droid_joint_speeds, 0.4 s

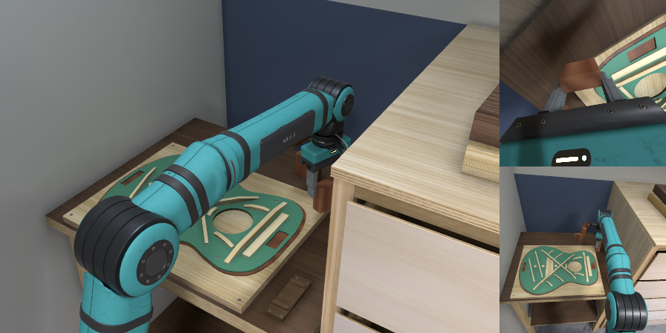R joints 25 14 79 0 86 -75, 738 -314 83, 1 0 -100, -77 64 -1, 59. Camera -284 -397 822, 80 20 -56, 23 -97 -2

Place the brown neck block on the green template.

[-0.12, -0.40, 0.52, -0.02, -0.14, -0.47, 0.55]
